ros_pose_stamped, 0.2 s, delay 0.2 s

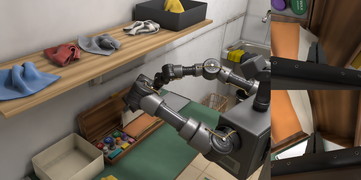R 736 61 158, 53 11 -84, 82 16 54, 3. L 697 265 157, 53 11 -84, 82 16 54, 3. Base. Camera -331 991 1060, 67 -53 -52, -62 -79 0
right_pose: {position: {x: 0.7358, y: 0.0609, z: 0.1576}, orientation: {x: 0.611, y: 0.739, z: 0.219, w: 0.179}}
right_gripper: {position: 0.0025}
left_pose: {position: {x: 0.6973, y: 0.2648, z: 0.1570}, orientation: {x: 0.611, y: 0.739, z: 0.220, w: 0.179}}
left_gripper: {position: 0.0029}
base: {forward: 0.0000, left: 0.0000, turn_left: 0.000}

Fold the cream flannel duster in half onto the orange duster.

right_pose: {position: {x: 0.7401, y: 0.0614, z: 0.1425}, orientation: {x: 0.611, y: 0.739, z: 0.219, w: 0.179}}
right_gripper: {position: 0.0027}
left_pose: {position: {x: 0.7015, y: 0.2664, z: 0.1420}, orientation: {x: 0.611, y: 0.739, z: 0.221, w: 0.179}}
left_gripper: {position: 0.0057}
